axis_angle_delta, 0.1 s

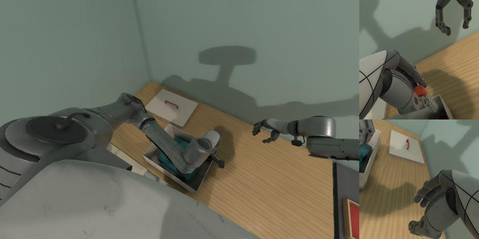R 605 -173 200, -9 5 -99, 50 86 0, 37, tips 14 24 134, 25 78 135, 6 78 135, -11 78 132. L 452 15 192, 17 -15 -97, -98 3 -18, 17, tips 15 -32 135, 25 -65 136, 7 -66 136, -11 -60 131. Base. Head 28 54. Camera 121 33 812, 52 28 -81, 47 -88 0

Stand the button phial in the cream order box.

right position: 0.0 0.0 0.0; gripper: 3.8; thumb: 0.0 0.0 0.0; index: -0.1 0.1 0.1; middle: 0.0 0.1 0.0
left position: -0.1 0.0 -0.9; rotation: 0.29 0.95 0.08 0.7; gripper: 0.2; thumb: -0.1 -0.8 -0.2; index: -0.1 0.4 -0.1; middle: 0.0 0.3 -0.1; ring: 0.0 -0.1 0.0
base: 0.0 0.0 0.0
